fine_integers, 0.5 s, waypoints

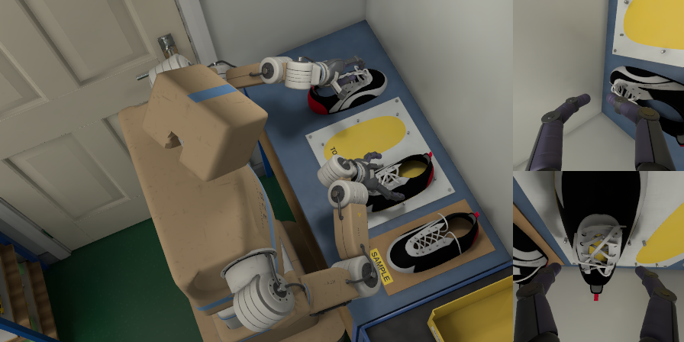R 457 -1 80, 67 1 -74, 0 100 1, 115, tips 0 -66 146, 0 65 147. L 492 282 176, 74 14 -65, -65 -8 -76, 24, tips 0 20 146, 0 -20 146. Base. Camera 51 -580 1660, 5 43 -90, 92 -37 -12
45714,-141,7993,-1,24106,90,11466,0,-6588,14598,0,6538,14660,49178,28167,17586,-17974,15592,-6748,2375,0,2034,14604,0,-2001,14642,0,0,0

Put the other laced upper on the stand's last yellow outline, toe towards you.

45747,-79,14902,55,24026,-24,11458,0,-6647,14606,0,6605,14647,49250,28154,24552,-17964,15585,-6747,2410,0,2035,14608,0,-1993,14647,5,-5,-1
